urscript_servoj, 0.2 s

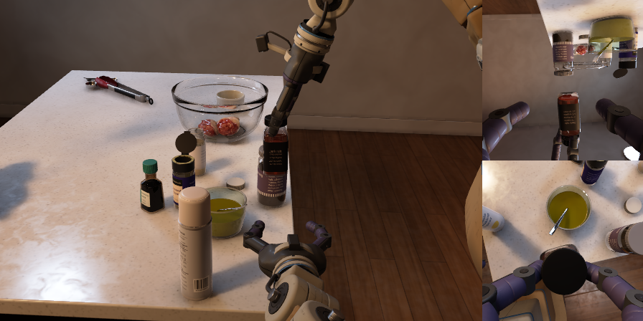R joints 147 42 -130 128 -68 14 -89, 381 -324 243, 32 -8 -95, -25 -97 0, 27, tips 0 -22 145, 0 22 146. L joints 37 5 -56 82 -36 2 -58, 362 -176 127, 7 -99 -15, 100 7 0, 65, tips 0 41 146, 0 -41 147. Torso joints 591. Camera 386 535 581, 6 -90 -43, -100 -7 1
servoj([2.5737, 0.7368, -2.2749, 2.2253, -1.1880, 0.2374, -1.5498]) # right
rq_move(200) # right
set_thumb([0.000, -0.022, 0.145]) # right
set_index([0.000, 0.022, 0.146]) # right
servoj([0.6428, 0.0824, -0.9732, 1.4362, -0.6234, 0.0303, -1.0075]) # left
rq_move(124) # left
set_thumb([0.000, 0.041, 0.146]) # left
set_index([0.000, -0.041, 0.147]) # left
set_torso([0.591])

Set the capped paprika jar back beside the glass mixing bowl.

servoj([2.5921, 0.8664, -2.2972, 2.1126, -1.2888, 0.2364, -1.7719]) # right
rq_move(230) # right
set_thumb([0.000, 0.009, 0.129]) # right
set_index([0.000, -0.023, 0.119]) # right
rq_move(123) # left
